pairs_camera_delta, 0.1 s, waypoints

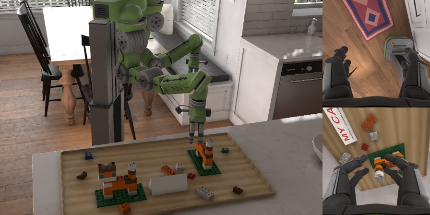R 144 124 1540, -3 89 45, 6 -45 89, 39, tips 19 -28 147, 18 27 146, -18 27 146, -18 -27 147. L 201 -180 2352, -3 89 46, -20 44 -87, 126, tips 18 74 147, 18 -74 147, -18 -74 147, -18 74 147. Base. Camera 982, 3 -89 -46

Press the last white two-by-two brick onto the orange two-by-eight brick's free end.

R: position x=-38 y=+63 z=+36 rotation rx=+0.5 ry=-12.0 rz=-5.8 grip=+1 index index_x=+0 index_y=+0 index_z=+1 middle middle_x=+0 middle_y=+1 middle_z=+0 ring ring_x=+0 ring_y=+1 ring_z=+0 | L: position x=+0 y=+0 z=+1 rotation rx=-0.1 ry=+0.0 rz=+0.0 | base forward=+0 left=+0 turn_left=+0.0
